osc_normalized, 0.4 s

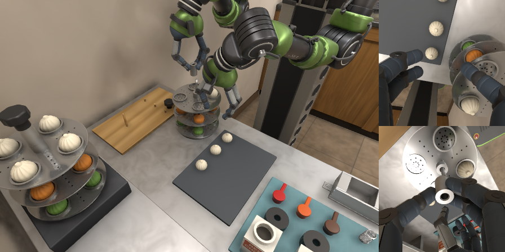R 494 -45 249, -6 11 -99, -93 36 10, 10, tips 0 -14 144, 12 13 146, -12 14 146. L 517 88 174, -1 -1 -100, 31 -95 0, 47, tips 0 32 145, 12 -31 147, -12 -31 146. Base. Camera 876 417 575, -44 -57 -70, -77 64 -3

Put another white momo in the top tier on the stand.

[-0.008, 0.020, -0.082, -0.006, -0.008, 0.000, 1.00, 0.000, 0.000, 0.000, 0.000, 0.000, 0.000, 0.000, 0.000, 0.000, 0.043, 0.055, -0.507, 0.008, -0.002, 0.026, 0.26, 0.000, 0.000, 0.000, 0.000, 0.000, 0.000, 0.000, 0.000, 0.000, 0.000, 0.000, 0.000]
